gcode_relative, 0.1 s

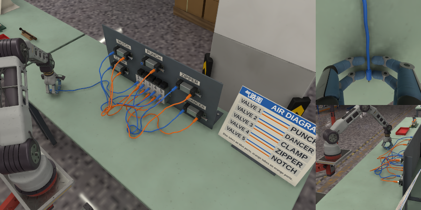R 682 500 -2, -4 5 -100, -79 -62 0, 13, tips 18 -14 130, 18 15 130, -18 15 130, -18 -15 131. Base. Camera 278 -740 1089, 50 45 -74, 65 -76 -2

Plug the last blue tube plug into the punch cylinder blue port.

G91 G1 X0.0 Y0.0 Z0.0 A0.0 B0.0 C0.0 S11.4
M100 (thumb) 0.3 3.1 0.7
M100 (index) 0.0 -3.7 0.3
M100 (middle) 0.0 -2.7 0.0
M100 (ring) 0.0 2.7 0.0
